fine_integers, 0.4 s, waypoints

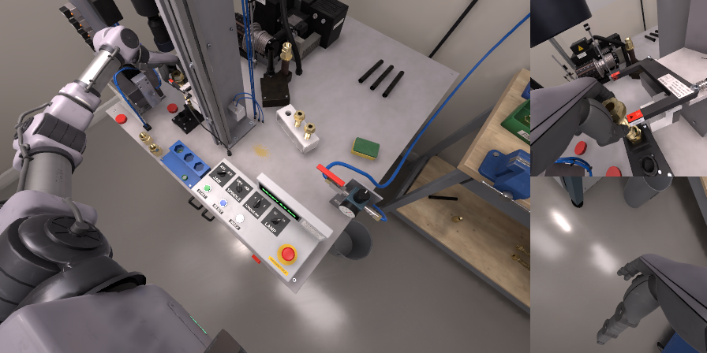R 7 -414 589, -67 -19 -71, 73 -5 -68, 96, tips 15 -12 123, 26 106 124, 5 106 125, -16 106 122, -40 102 103. L 475 657 1029, 2 -24 -97, -100 0 -2, 15, tips 15 -30 124, 22 -61 125, 5 -61 125, -12 -43 55, -28 -40 51. Base. Head 40 68. Camera 203 36 1635, 29 24 -93, 64 -77 0
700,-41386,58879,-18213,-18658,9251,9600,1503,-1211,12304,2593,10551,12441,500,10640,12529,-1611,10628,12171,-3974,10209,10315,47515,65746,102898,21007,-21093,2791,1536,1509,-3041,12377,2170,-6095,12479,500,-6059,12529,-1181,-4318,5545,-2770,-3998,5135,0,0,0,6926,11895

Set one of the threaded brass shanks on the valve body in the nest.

784,-41322,58841,-18214,-18659,9245,9600,1499,-1201,12307,2592,10539,12445,500,10631,12533,-1610,10615,12175,-3972,10200,10320,48179,65260,102718,21013,-21097,2787,121,1962,-6506,10780,2068,-4286,11699,500,-4059,11430,-1170,-4322,5538,-2749,-4006,5128,42,-37,1,6898,11886
